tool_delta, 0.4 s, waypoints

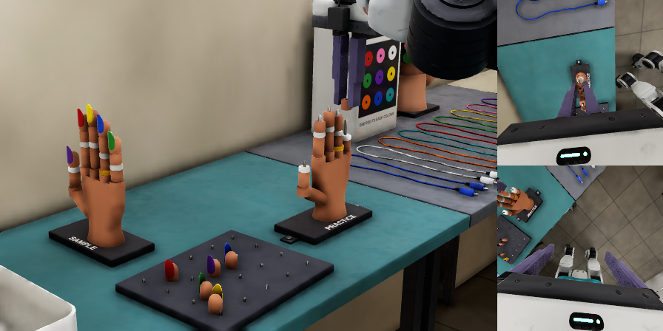R 441 204 1162, 0 100 0, 100 0 -9, 128. L 170 334 1336, 0 100 0, 74 0 -67, 17. Camera 553, 0 32 95, 100 0 0

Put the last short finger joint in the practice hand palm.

R500500500 L500500521500500500483
